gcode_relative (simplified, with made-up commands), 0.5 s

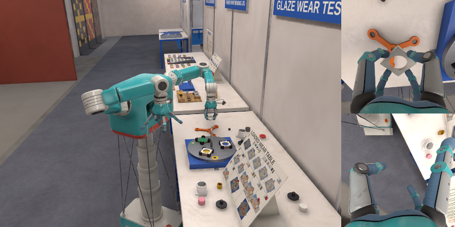R 343 -329 333, 0 0 -100, 70 -71 0, 65, tips 0 -39 120, 95 0 110, 0 39 120, -95 0 110. L 331 332 120, 0 1 -100, 93 -38 -1, 51, tips 0 33 123, 33 0 122, 0 -32 122, -32 0 122. Base. Camera 979 -1339 897, -46 80 -38, 87 49 -4

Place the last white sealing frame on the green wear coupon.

T1 G91 G1 X0.1 Y-0.3 Z-0.3 A0.0 B0.0 C0.0 S65.3
T2 G91 G1 X33.1 Y-132.1 Z-8.1 A0.0 B-0.4 C-3.8 S36.1
M100 (base) 0.1 0.0 0.0
